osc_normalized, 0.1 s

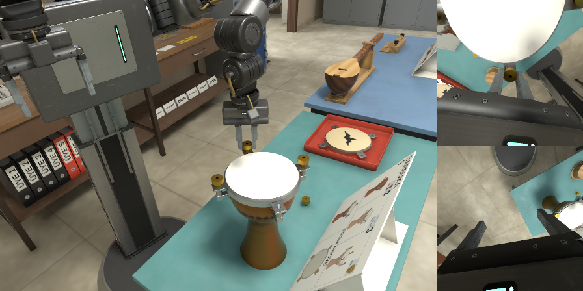R 359 -143 545, 0 0 -100, 0 100 0, 110. L 465 230 308, 0 0 -100, -67 -74 0, 25. Base. Camera 989 -205 780, -69 45 -57, 60 79 -10

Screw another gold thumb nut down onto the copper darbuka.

[0.000, 0.000, 0.000, 0.000, 0.000, 0.000, -1.00, 0.001, 0.002, 0.002, 0.005, -0.001, -0.236, 0.64, 0.000, 0.000, 0.000]
